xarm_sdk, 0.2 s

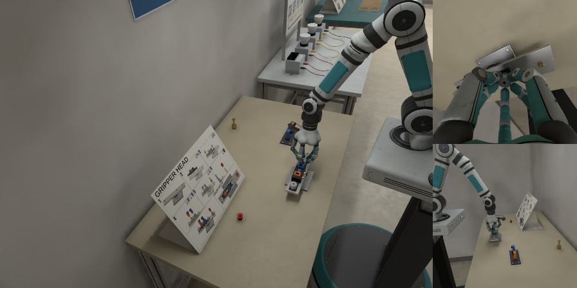R 406 120 97, -3 19 -98, -96 -28 -3, 24, tips 0 -21 147, 19 -5 145, 10 16 146, -12 16 146, -19 -8 147. Base. Camera 113 1067 1004, 49 -59 -64, -82 -57 -9
arm.set_servo_cartesian([406.5, 120.2, 97.4, -178.4, 10.8, -73.7])
arm.set_gripper_position(128)
arm.move_thumb(0.0, -20.5, 146.6)
arm.move_index(18.9, -5.1, 145.5)
arm.move_middle(9.8, 16.5, 145.6)
arm.move_ring(-11.7, 16.3, 146.4)
arm.move_little(-19.4, -7.6, 147.2)
base.move(0.0, 0.0, 0.0)

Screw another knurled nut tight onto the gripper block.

arm.set_servo_cartesian([406.9, 120.6, 99.0, -173.6, 8.9, -46.7])
arm.set_gripper_position(144)
arm.move_thumb(0.0, -22.8, 146.1)
arm.move_index(20.9, -6.6, 145.4)
arm.move_middle(11.9, 18.0, 145.1)
arm.move_ring(-13.7, 18.4, 147.0)
arm.move_little(-22.4, -8.1, 147.3)
base.move(0.1, -0.1, 0.0)
